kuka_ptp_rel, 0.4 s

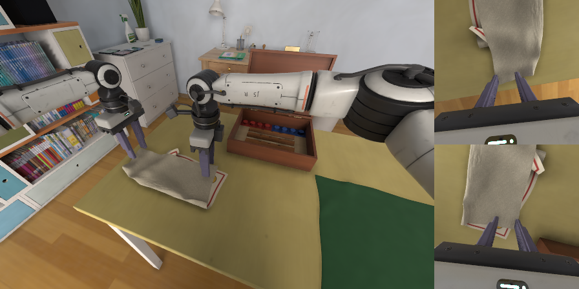R joints 99 3 -102 70 -77 83 -12, 496 29 31, -1 1 -100, 97 -22 -2, 44. L joints 90 39 -88 69 89 -92 -81, 572 281 32, 0 0 -100, -93 37 0, 44. Torso joints 216. Base. Head 0 42. Camera 154 0 432, 74 0 -67, 0 -100 0

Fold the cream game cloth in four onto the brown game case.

R: PTP_REL {A1 -1.04, A2 0.03, A3 -0.60, A4 -0.01, A5 -0.74, A6 -0.97, A7 -0.03}
L: PTP_REL {A1 -1.28, A2 -0.01, A3 -0.13, A4 0.00, A5 -0.60, A6 1.20, A7 -0.52}
